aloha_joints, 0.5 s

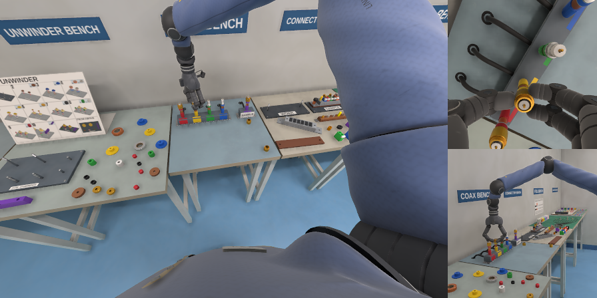R joints 118 11 -123 87 -64 28 -42, 838 13 101, 0 0 -100, -89 -45 1, 14, tips 0 -20 158, 15 17 160, -15 16 160. Torso joints 552. Base. Camera 134 -17 563, 63 -12 -77, -18 -98 0
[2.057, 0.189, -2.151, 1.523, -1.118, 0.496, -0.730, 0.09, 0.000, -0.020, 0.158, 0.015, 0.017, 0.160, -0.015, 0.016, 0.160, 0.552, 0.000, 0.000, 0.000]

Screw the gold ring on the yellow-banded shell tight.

[1.970, 0.235, -1.994, 1.506, -1.271, 0.401, 0.240, 0.00, 0.000, -0.014, 0.156, 0.015, 0.012, 0.157, -0.015, 0.012, 0.158, 0.551, 0.000, 0.000, 0.000]
